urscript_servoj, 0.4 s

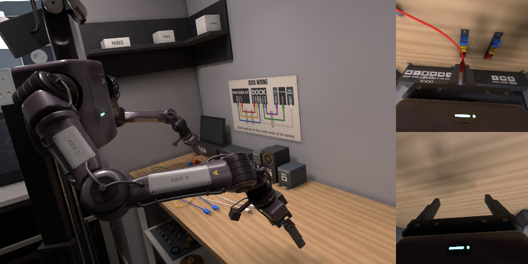R joints 32 30 -30 71 -53 -44 59, 627 -222 91, 42 12 -90, -30 95 -1, 110. L joints -26 55 25 82 -50 -27 77, 400 623 94, 39 21 -90, -47 88 0, 12. Torso joints 910. Base. Camera 443 -887 554, -2 98 -22, 99 -2 -15
servoj([0.5557, 0.5167, -0.5180, 1.2419, -0.9172, -0.7600, 1.0264]) # right
rq_move(0) # right
servoj([-0.4579, 0.9601, 0.4397, 1.4363, -0.8690, -0.4775, 1.3482]) # left
rq_move(228) # left
set_torso([0.910])
set_base([0.000, 0.000, 0.0000])

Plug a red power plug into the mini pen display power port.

servoj([0.5588, 0.5168, -0.5173, 1.2313, -0.9157, -0.7526, 1.0203]) # right
servoj([-0.4558, 0.9605, 0.4367, 1.4435, -0.8706, -0.4854, 1.3538]) # left
rq_move(255) # left
set_base([-0.047, 0.085, 0.0106])
